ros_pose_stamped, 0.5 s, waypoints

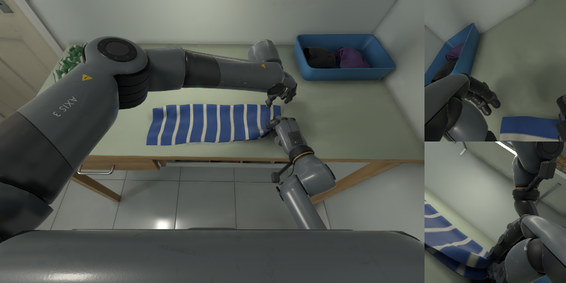R 473 -196 834, 64 15 -75, 73 16 66, 0, tips 14 42 122, 24 52 125, 6 56 126, -13 48 121. L 579 -230 850, -1 2 -100, -44 90 2, 54, tips 17 -11 124, 27 -82 125, 6 -81 125, -16 -82 121. Base. Head 0 60. Camera 117 0 1371, 50 0 -87, 0 -100 0
right_pose: {position: {x: 0.4732, y: -0.1959, z: 0.8336}, orientation: {x: 0.584, y: 0.731, z: 0.278, w: 0.218}}
right_gripper: {position: 0.0000}
right_thumb: {thumb_x: 0.0143, thumb_y: 0.0419, thumb_z: 0.1223}
right_index: {index_x: 0.0240, index_y: 0.0525, index_z: 0.1249}
right_middle: {middle_x: 0.0056, middle_y: 0.0560, middle_z: 0.1256}
right_ring: {ring_x: -0.0126, ring_y: 0.0478, ring_z: 0.1209}
left_pose: {position: {x: 0.5786, y: -0.2303, z: 0.8500}, orientation: {x: 0.226, y: -0.974, z: -0.009, w: 0.003}}
left_gripper: {position: 0.0539}
left_thumb: {thumb_x: 0.0168, thumb_y: -0.0113, thumb_z: 0.1237}
left_index: {index_x: 0.0268, index_y: -0.0821, index_z: 0.1250}
left_middle: {middle_x: 0.0056, middle_y: -0.0815, middle_z: 0.1248}
left_ring: {ring_x: -0.0158, ring_y: -0.0823, ring_z: 0.1213}
base: {forward: 0.0000, left: 0.0000, turn_left: 0.000}
head: {pan: 0.002, tilt: 1.051}

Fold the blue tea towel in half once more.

right_pose: {position: {x: 0.4733, y: -0.1955, z: 0.8313}, orientation: {x: 0.584, y: 0.731, z: 0.278, w: 0.218}}
right_gripper: {position: 0.0005}
right_thumb: {thumb_x: 0.0198, thumb_y: 0.0666, thumb_z: 0.1104}
right_index: {index_x: 0.0230, index_y: 0.0349, index_z: 0.1164}
right_middle: {middle_x: 0.0056, middle_y: 0.0452, middle_z: 0.1201}
right_ring: {ring_x: -0.0122, ring_y: 0.0479, ring_z: 0.1213}
left_pose: {position: {x: 0.5798, y: -0.2193, z: 0.8519}, orientation: {x: 0.379, y: -0.925, z: -0.013, w: 0.002}}
left_thumb: {thumb_x: 0.0166, thumb_y: -0.0109, thumb_z: 0.1238}
left_index: {index_x: 0.0263, index_y: -0.0822, index_z: 0.1250}
left_middle: {middle_x: 0.0056, middle_y: -0.0818, middle_z: 0.1249}
left_ring: {ring_x: -0.0156, ring_y: -0.0824, ring_z: 0.1213}
base: {forward: 0.0001, left: 0.0000, turn_left: 0.000}
